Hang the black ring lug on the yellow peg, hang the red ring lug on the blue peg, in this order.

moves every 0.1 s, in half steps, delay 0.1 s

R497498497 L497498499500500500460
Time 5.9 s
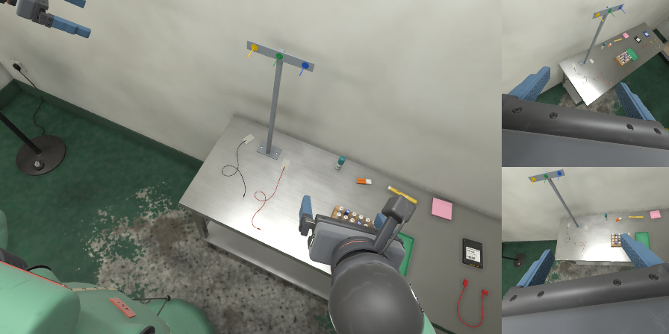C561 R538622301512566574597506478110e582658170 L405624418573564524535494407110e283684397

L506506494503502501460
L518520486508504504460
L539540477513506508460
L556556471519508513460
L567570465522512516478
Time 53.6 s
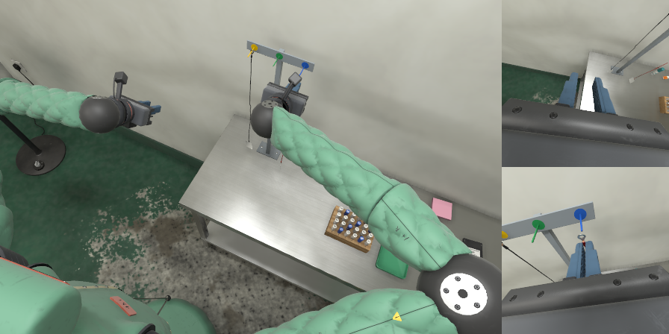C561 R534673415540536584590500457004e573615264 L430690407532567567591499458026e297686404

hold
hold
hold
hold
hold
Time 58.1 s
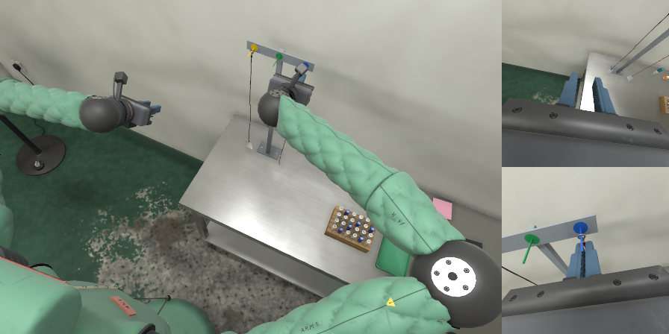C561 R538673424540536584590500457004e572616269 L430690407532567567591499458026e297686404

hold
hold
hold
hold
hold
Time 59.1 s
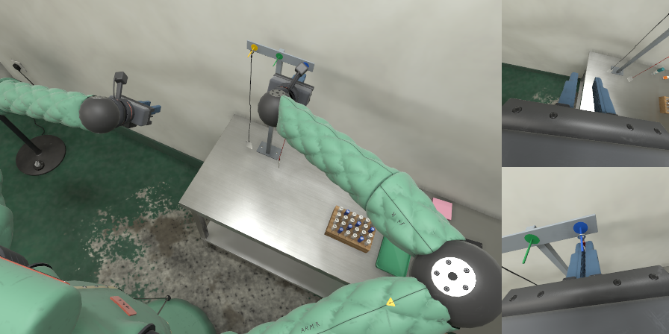C561 R538673424540536584590500457004e572616269 L430690407532567567591499458026e297686404

hold
hold
hold
hold
hold
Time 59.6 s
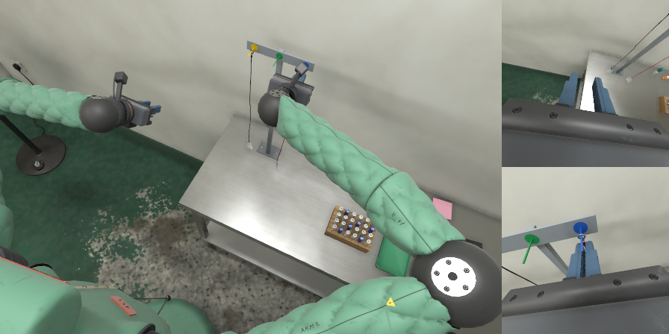C561 R538673424540536584590500457004e572616269 L430690407532567567591499458026e297686404

hold
hold
hold
hold
hold
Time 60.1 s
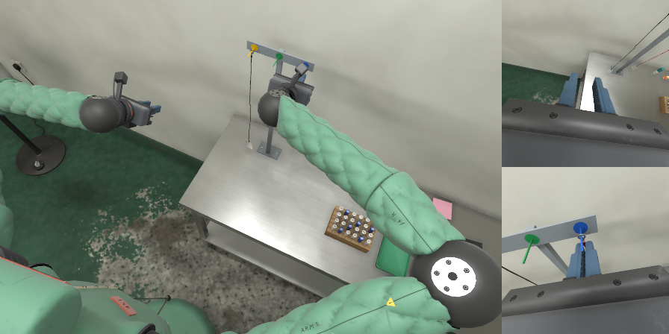C561 R538673424540536584590500457004e572616269 L430690407532567567591499458026e297686404

hold
hold
hold
hold
hold
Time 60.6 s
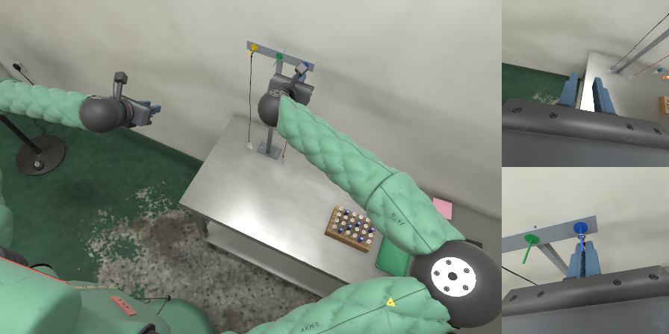C561 R538673424540536584590500457004e572616269 L430690407532567567591499458026e297686404

hold
hold
hold
hold
hold
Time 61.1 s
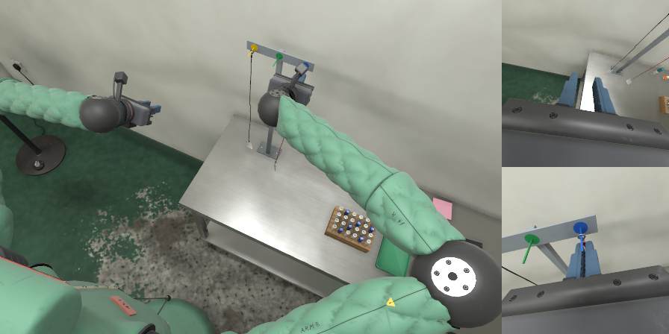C561 R538673424540536584590500457004e572616269 L430690407532567567591499458026e297686404

hold
hold
hold
hold
hold
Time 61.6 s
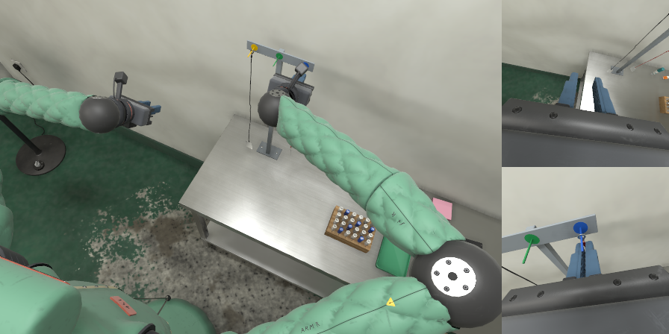C561 R538673424540536584590500457004e572616269 L430690407532567567591499458026e297686404

hold
hold
hold
hold
hold
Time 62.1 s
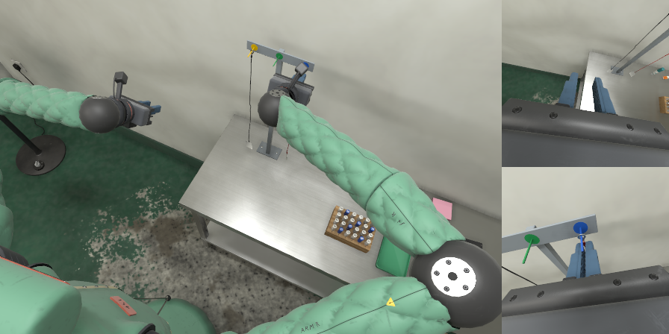C561 R538673424540536584590500457004e572616269 L430690407532567567591499458026e297686404

hold
hold
R501496497500500500522
hold
hold
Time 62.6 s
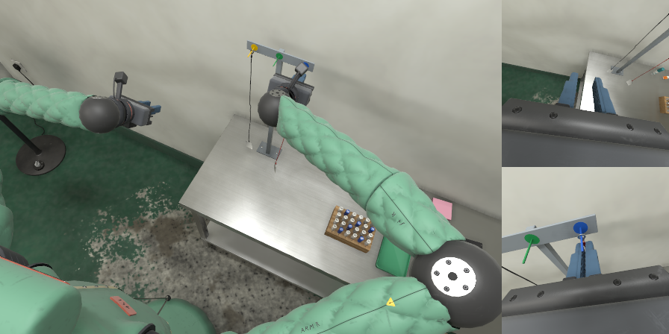C561 R538673424540536584590500457004e572616269 L430690407532567567591499458026e297686404

R499498496
hold
hold
hold
hold
